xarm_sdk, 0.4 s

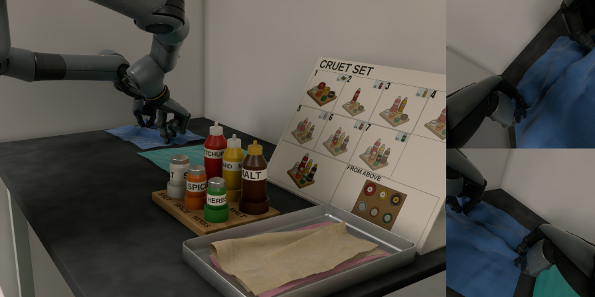R 664 14 15, 1 14 -99, 97 -25 -3, 0, tips 16 39 122, 24 53 123, 6 45 64, -14 42 57. L 741 180 17, 6 14 -99, -92 39 -1, 0, tips 16 -40 122, 24 -53 123, 6 -44 65, -13 -42 58. Base. Camera -365 -905 390, 78 56 -28, 58 -81 1
right.set_servo_cartesian([663.7, 13.5, 15.2, -178.5, -8.1, 75.1])
right.set_gripper_position(0)
right.move_thumb(16.3, 39.4, 122.3)
right.move_index(24.0, 52.8, 123.4)
right.move_middle(5.6, 44.8, 63.8)
right.move_ring(-13.5, 42.4, 56.6)
left.set_servo_cartesian([740.6, 179.8, 17.2, -179.6, 8.8, -112.6])
left.set_gripper_position(0)
left.move_thumb(15.9, -39.8, 122.2)
left.move_index(24.1, -53.1, 123.4)
left.move_middle(5.6, -44.4, 64.9)
left.move_ring(-13.4, -41.9, 57.8)
base.move(0.0, 0.0, 0.0)

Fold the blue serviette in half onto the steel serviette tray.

right.set_servo_cartesian([669.7, 12.1, 20.5, -177.0, -8.0, 74.9])
right.set_gripper_position(39)
right.move_thumb(17.3, 30.8, 123.8)
right.move_index(25.1, 61.8, 124.8)
right.move_middle(5.6, 42.8, 73.2)
right.move_ring(-13.4, 41.8, 64.8)
left.set_servo_cartesian([737.3, 181.2, 22.0, -177.9, 8.8, -112.3])
left.set_gripper_position(68)
left.move_thumb(17.1, -30.3, 123.8)
left.move_index(25.1, -62.2, 125.0)
left.move_middle(5.6, -43.5, 74.0)
left.move_ring(-13.3, -40.2, 65.7)
